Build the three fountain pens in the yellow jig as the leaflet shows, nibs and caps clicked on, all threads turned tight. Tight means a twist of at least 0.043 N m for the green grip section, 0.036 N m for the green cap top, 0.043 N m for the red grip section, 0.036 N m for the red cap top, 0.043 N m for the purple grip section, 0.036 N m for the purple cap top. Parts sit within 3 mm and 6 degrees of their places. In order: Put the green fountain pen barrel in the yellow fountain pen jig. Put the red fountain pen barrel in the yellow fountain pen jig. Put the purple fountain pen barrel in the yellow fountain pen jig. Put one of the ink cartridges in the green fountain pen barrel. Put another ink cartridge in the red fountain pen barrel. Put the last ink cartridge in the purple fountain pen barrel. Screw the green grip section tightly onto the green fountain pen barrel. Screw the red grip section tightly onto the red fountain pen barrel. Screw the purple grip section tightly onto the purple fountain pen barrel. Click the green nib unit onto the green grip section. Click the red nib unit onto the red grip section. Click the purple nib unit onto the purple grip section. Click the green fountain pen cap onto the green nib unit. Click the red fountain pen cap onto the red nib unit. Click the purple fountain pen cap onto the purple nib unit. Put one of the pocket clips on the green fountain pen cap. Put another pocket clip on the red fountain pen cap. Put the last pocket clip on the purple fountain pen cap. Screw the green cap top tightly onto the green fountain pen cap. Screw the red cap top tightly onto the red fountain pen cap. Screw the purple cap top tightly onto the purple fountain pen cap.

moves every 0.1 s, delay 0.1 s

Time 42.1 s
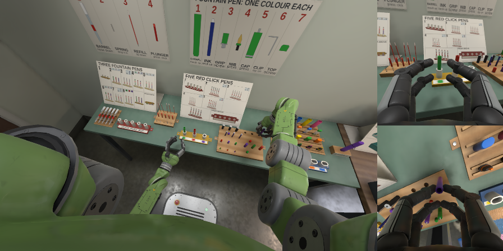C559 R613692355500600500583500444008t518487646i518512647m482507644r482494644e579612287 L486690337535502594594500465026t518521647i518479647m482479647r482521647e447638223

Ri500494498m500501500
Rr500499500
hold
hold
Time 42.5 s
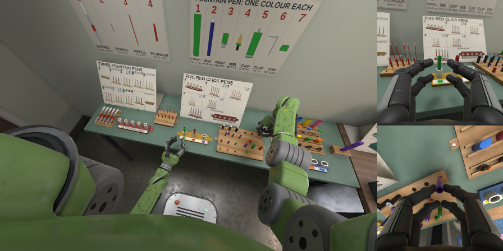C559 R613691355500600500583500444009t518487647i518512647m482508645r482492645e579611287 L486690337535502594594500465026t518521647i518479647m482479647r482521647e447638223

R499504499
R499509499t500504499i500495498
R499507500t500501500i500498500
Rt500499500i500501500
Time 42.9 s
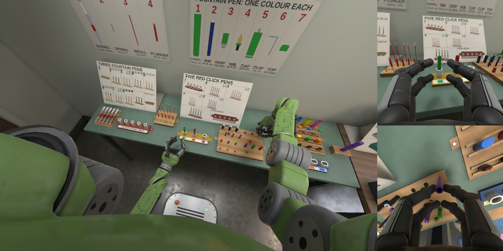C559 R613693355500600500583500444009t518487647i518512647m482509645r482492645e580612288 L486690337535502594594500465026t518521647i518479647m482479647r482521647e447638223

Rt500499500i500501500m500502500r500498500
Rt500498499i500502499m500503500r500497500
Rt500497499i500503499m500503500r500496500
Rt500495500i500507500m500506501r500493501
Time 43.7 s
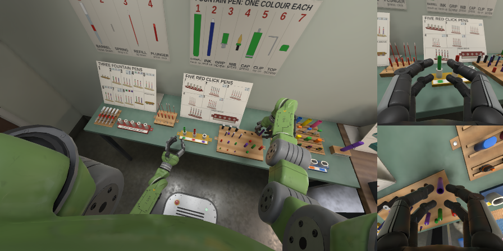C559 R613694355500600500583500444022t518481647i518519647m482516646r482484646e580612288 L486690337535502594594500465026t518521647i518479647m482479647r482521647e447638223

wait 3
Rt500505500i500495500m500496500r500504500
R500500498
Rt500505500i500495500m500496500r500505500
Rt500505500i500495500m500496500r500505500
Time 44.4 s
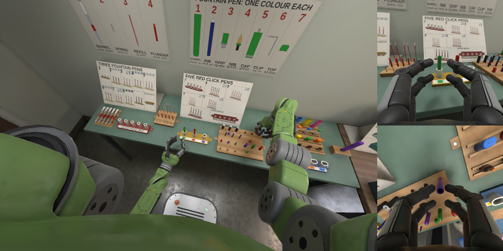C559 R613694355500600500583500444015t518485646i518516647m482516646r482484646e580612288 L486690337535502594594500465026t518521647i518479647m482479647r482521647e447638223

Rt500501500i500498500m500499500r500501500
Rt500503498i500493497m500495498r500505498
R499498499t500505497i500490496m500493497r500507497
R500496499i500491496
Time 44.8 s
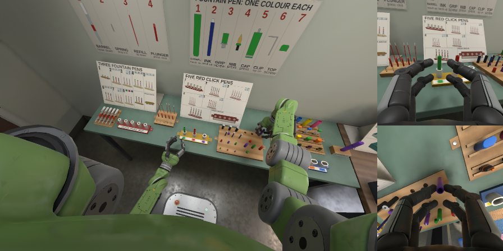C559 R613694355500600500583500444009t518487646i518513646m482511645r482489645e580612288 L486690337535502594594500465026t518521647i518479647m482479647r482521647e447638223

R500494499t500506498m500495498r500505498
R499494499i500492497m500497499
R499494499
R499495499t500507498
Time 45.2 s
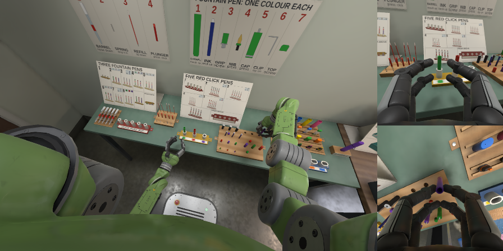C559 R613692355500600500583500444008t518488646i518512646m482507644r482493644e579612287 L486690337535502594594500465026t518521647i518479647m482479647r482521647e447638223

R500496499i500491497m500497499
Rr500503499
hold
hold
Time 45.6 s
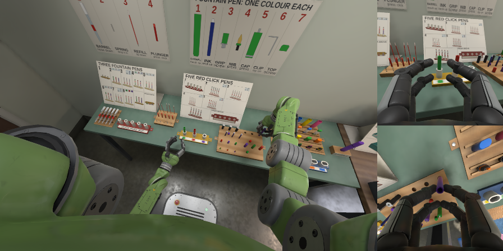C559 R613691355500600500583500444008t518488646i518513646m482507644r482493644e579611287 L486690337535502594594500465026t518521647i518479647m482479647r482521647e447638223

R499505500
R499509500t500505498i500492497m500498499r500502499
R499507499t500502499i500497499m500499500r500501500
Rt500499500i500501500m500501500r500499500
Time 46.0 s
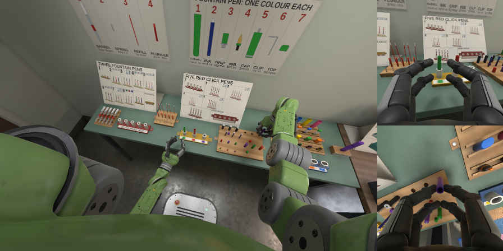C559 R613694355500600500583500444008t518488646i518513647m482507644r482493644e580612288 L486690337535502594594500465026t518521647i518479647m482479647r482521647e447638223

Rt500499500i500501500
Rt500498500i500502500m500502500r500498500
Rt500498500i500502500m500503500r500497500
Rt500495500i500505500m500506501r500493501
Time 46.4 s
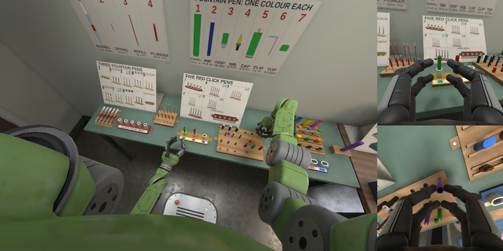C559 R613694355500600500583500444013t518486647i518515647m482509644r482492644e580612288 L486690337535502594594500465026t518521647i518479647m482479647r482521647e447638223

Ri500504500m500507502r500492502
Rm500507502r500493502
Rr500495501
Rm500503501
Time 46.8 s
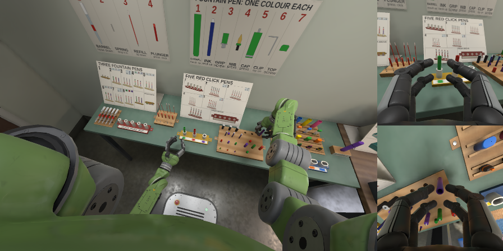C559 R613694355500600500583500444021t518482647i518519647m482516646r482484646e580612288 L486690337535502594594500465026t518521647i518479647m482479647r482521647e447638223

hold
Rm500502500
Rr500499500
Rm500501500
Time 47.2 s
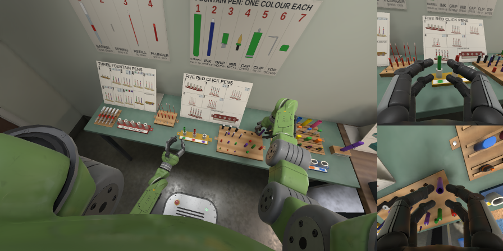C559 R613694355500600500583500444021t518481647i518519647m482518647r482482646e580612288 L486690337535502594594500465026t518521647i518479647m482479647r482521647e447638223

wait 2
R500499499500499500500t500505500i500494500m500495500r500504500
R500499499500498500500
Rt500505500i500494500m500495500r500504500
Rt500504500i500495500m500495500r500504500
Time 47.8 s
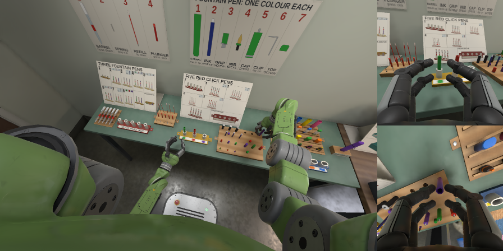C559 R613694355500600500584500445014t518485647i518515647m482516647r482484646e580612288 L486690337535502594594500465026t518521647i518479647m482479647r482521647e447638223

Rt500501500i500499499r500504500
Rt500502500i500497499m500499500r500501500
R499498499t500505498i500492497m500495498r500504498
R499497499t500508496i500488495m500492496r500508496
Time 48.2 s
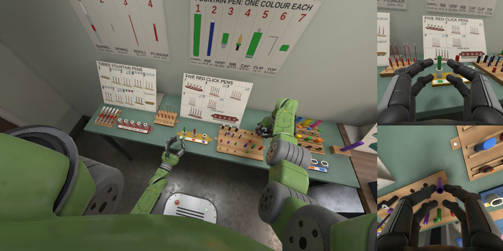C559 R613694355500600500584500446010t518487647i518513647m482512646r482488646e580612288 L486690337535502594594500465026t518521647i518479647m482479647r482521647e447638223

R499495500r500507497
R500494500t500508497i500488496m500495498r500505498
R500493499i500489496r500503499
R499494498
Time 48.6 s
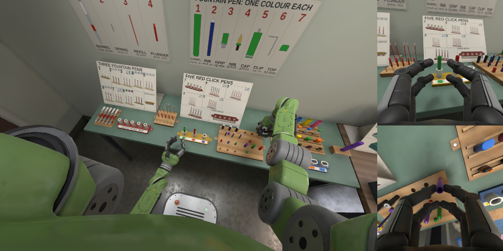C559 R613692355500600500584500446008t518488646i518512647m482506644r482493644e580611287 L486690337535502594594500465026t518521647i518479647m482479647r482521647e447638223

hold
hold
hold
R500504499
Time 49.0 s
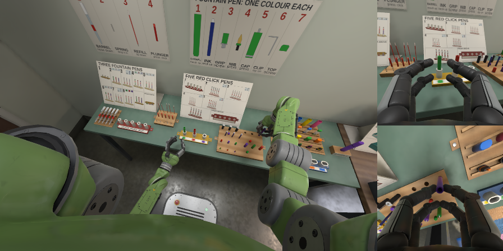C559 R613691355500600500584500446008t518488647i518512647m482506644r482493644e579611287 L486690337535502594594500465026t518521647i518479647m482479647r482521647e447638223

R500508499t500506498i500491497m500498499
R500506499t500502499i500497499m500499500r500501500
Rt500499500i500501500m500501500r500499500
Rt500499500i500501500m500501500r500499500
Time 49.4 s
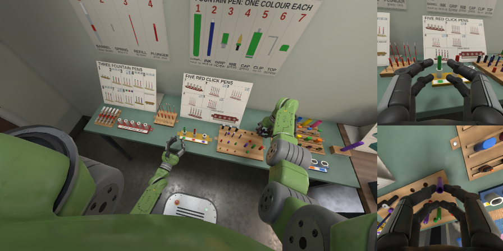C559 R613694354500600500584500446009t518487647i518513647m482506644r482492644e580612288 L486690337535502594594500465026t518521647i518479647m482479647r482521647e447638223

Rt500498500i500502500m500502500r500498500
Rt500498500i500502500m500503500r500497500
Rt500495500i500505500m500507501r500494501
Rm500508502r500493502
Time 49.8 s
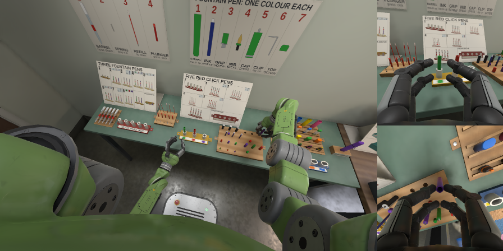C559 R613694355500600500584500446014t518485647i518515647m482509644r482490644e580612288 L486690337535502594594500465026t518521647i518479647m482479647r482521647e447638223

Rm500508502r500494502
Rr500495501
Rm500503501r500497501
R499500499
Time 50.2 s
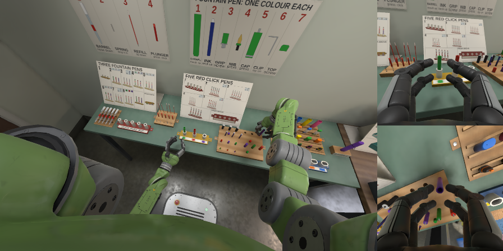C559 R613694355500600500584500446022t518481647i518519647m482517646r482483646e580612288 L486690337535502594594500465026t518521647i518479647m482479647r482521647e447638223

Rm500501500
Rm500501500
hold
hold
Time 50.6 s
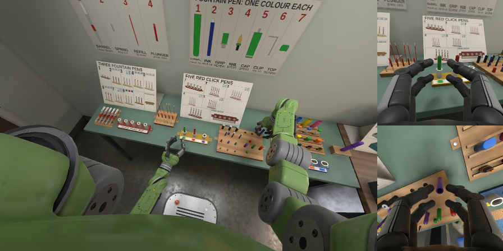C559 R613694355500600500584500446022t518481647i518519647m482519647r482481647e580612288 L486690337535502594594500465026t518521647i518479647m482479647r482521647e447638223

R499500499t500506499i500494499m500495500r500505500
hold
Rt500505500i500494500m500495500r500505500
Ri500498500
Rt500503499i500495498m500495498r500505498
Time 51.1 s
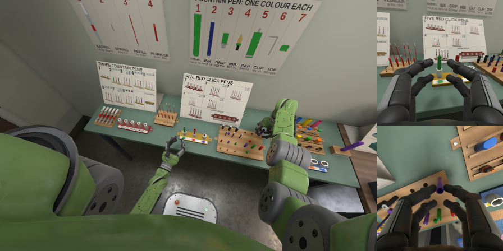C559 R613694355500600500584500446011t518486647i518514647m482514647r482486647e580612288 L486690337535502594594500465026t518521647i518479647m482479647r482521647e447638223

Rt500504498i500493497m500494497r500506497
R499498499t500502498i500496498m500497498r500503498
R499497499t500504499i500495499m500498500r500502500
R499495499
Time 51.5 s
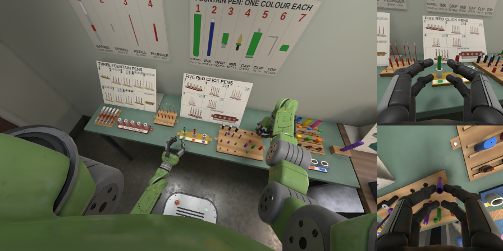C559 R613694355500600500584500446010t518487646i518513646m482509644r482491644e580612288 L486690337535502594594500465026t518521647i518479647m482479647r482521647e447638223

R500494499
R500494499
R499495499
R499496499
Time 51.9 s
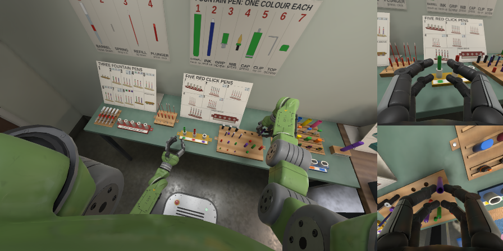C559 R613692355500600500584500446009t518488647i518513647m482508645r482492645e580612287 L486690337535502594594500465026t518521647i518479647m482479647r482521647e447638223

Ri500494498m500499500r500501500
hold
Ri500493497m500499499r500501499
R500500499t500504498m500499499r500501499
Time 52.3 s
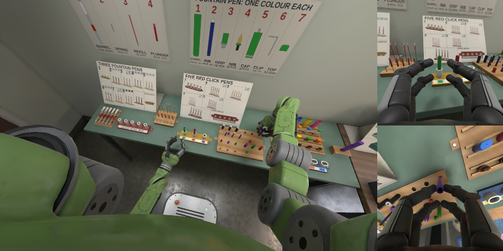C559 R613691355500600500584500446009t518487647i518513647m482508645r482492645e579611287 L486690337535502594594500465026t518521647i518479647m482479647r482521647e447638223

R499504499
R499508499t500504499i500495499
R499506499t500501500i500499500
Rt500499500i500501500m500501500r500499500
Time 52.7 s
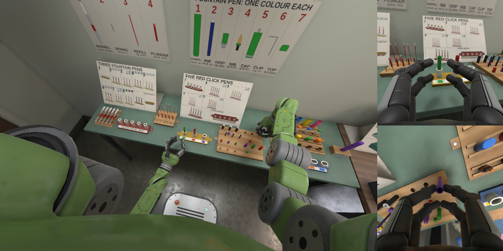C559 R613694354500600500584500446010t518487647i518513647m482507644r482493644e580612288 L486690337535502594594500465026t518521647i518479647m482479647r482521647e447638223

R500499500m500502500r500498500
Rt500498499i500502499m500503500r500497500
Rt500497500i500503500
Rt500495500i500505500m500506501r500494501
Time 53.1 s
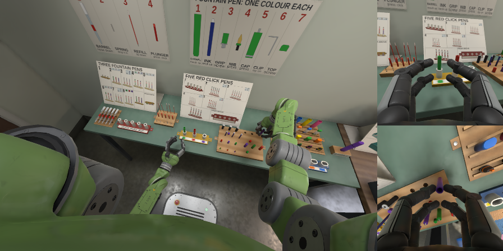C559 R613694355500600500584500446014t518485646i518515646m482510644r482490644e580612288 L486690337535502594594500465026t518521647i518479647m482479647r482521647e447638223

Rm500507501r500493501
Rt500498500m500507502r500493502
hold
Rm500503501r500497501
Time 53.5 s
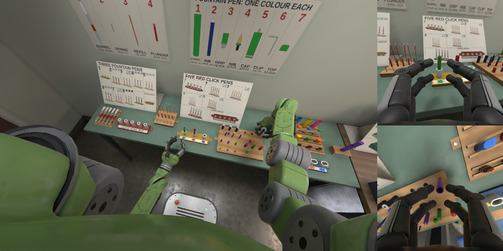C559 R613694355500600500584500446022t518481647i518519647m482517646r482483646e580612288 L486690337535502594594500465026t518521647i518479647m482479647r482521647e447638223

hold
hold
hold
hold
